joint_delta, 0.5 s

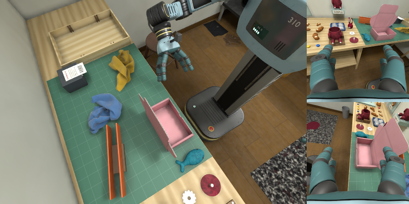R joints 33 42 -22 114 93 -77 38, 459 -84 231, 13 81 -57, 98 0 22, 112, tips 19 -65 131, 19 65 131, -19 65 131, -19 -65 131. L joints -38 -4 82 139 105 -88 40, 242 412 205, 87 -30 -39, -28 -95 10, 112, tips 19 66 131, 19 -66 131, -19 -66 131, -19 66 131. Torso joints 711. Base. Camera 690 191 731, -17 -38 -91, -87 49 -4

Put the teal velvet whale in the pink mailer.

R610467438350474419472461t500523500i500478500m500478500r500522500 L576662221480317579738486t500491500i500509500m500509500r500491500 B500500500
